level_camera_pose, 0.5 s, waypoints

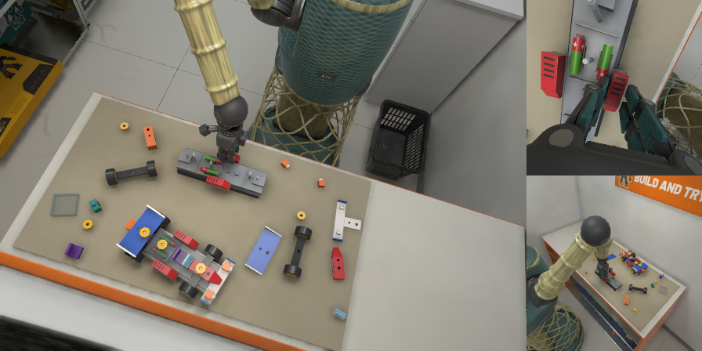R 1 1004 522, 0 100 0, 29 0 96, 29. Base. Camera 1083, 10 91 41, 99 -11 0
R500751381500600500529500596029 B500500500

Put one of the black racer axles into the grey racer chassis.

R505738374500600499552501586055
